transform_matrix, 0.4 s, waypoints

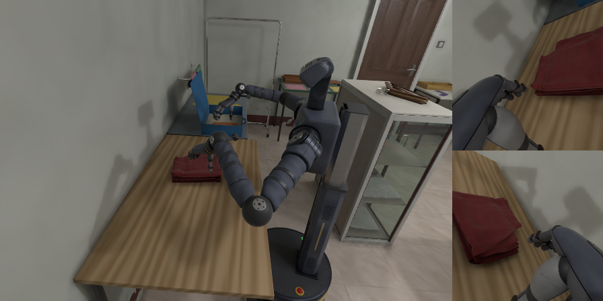R 558 -303 1013, 12 17 -98, 53 82 21, 96, tips 15 -12 123, 21 105 124, 4 106 125, -13 107 122, -28 104 102. L 484 225 1003, 12 -7 -99, -83 54 -14, 96, tips 15 12 123, 21 -106 124, 4 -106 126, -13 -107 122, -28 -104 102. Base. Camera 123 1089 1607, 25 -83 -50, -95 -30 4
right matrix: -0.839 0.532 0.116 0.558 0.545 0.821 0.172 -0.303 -0.004 0.208 -0.978 1.013; gripper: 0.096; thumb: 0.015 -0.012 0.123; index: 0.021 0.105 0.124; middle: 0.004 0.106 0.125; ring: -0.013 0.107 0.122; little: -0.028 0.104 0.102
left matrix: -0.543 -0.831 0.123 0.484 -0.840 0.538 -0.071 0.225 -0.007 -0.142 -0.990 1.003; gripper: 0.096; thumb: 0.015 0.012 0.123; index: 0.021 -0.106 0.124; middle: 0.004 -0.106 0.126; ring: -0.013 -0.107 0.122; little: -0.028 -0.104 0.102
base: 0.000 0.000 0.000

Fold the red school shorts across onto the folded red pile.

done
